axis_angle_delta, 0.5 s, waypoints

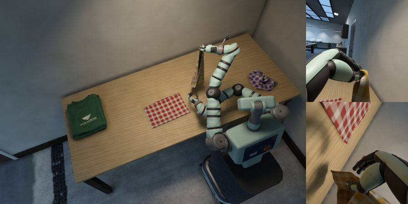R 561 128 900, 69 -62 -38, 67 74 0, 27, tips 13 21 103, 18 60 105, 3 62 105. L 649 71 1325, 83 29 -47, 13 -93 -34, 0, tips 11 -35 105, 18 -40 105, 4 -39 106. Base. Camera -220 658 2394, 50 -12 -86, -38 -92 -9

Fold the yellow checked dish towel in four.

right position: -0.1 -1.6 1.5; rotation: -0.95 -0.22 0.24 13.7; gripper: 4.6; thumb: -0.1 -1.1 0.1; index: 0.0 0.9 0.1; middle: 0.0 0.7 0.1
left position: 0.0 0.0 0.0; rotation: 0.15 -0.12 -0.98 0.6; thumb: 0.6 -3.3 -1.8; index: -0.5 2.1 -1.2; middle: 0.0 1.2 -0.8
base: 0.0 0.0 0.0
